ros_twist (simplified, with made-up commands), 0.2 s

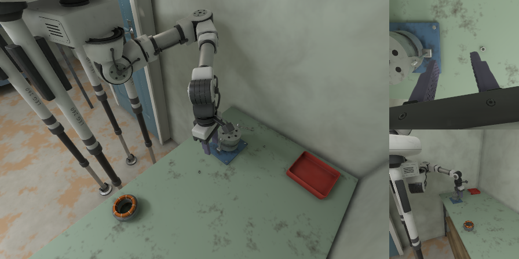R 638 -30 117, 20 2 -98, -10 -99 -4, 46. Base. Camera 751 -406 624, -29 61 -74, 90 44 1

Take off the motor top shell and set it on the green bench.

twist: {linear: {x: 0.067, y: 0.194, z: 0.170}, angular: {x: -0.02, y: -0.47, z: 0.54}}
gripper: {position: 0.046}
cmd_vel: {linear: {x: 0.000, y: 0.000}, angular: {z: 0.00}}
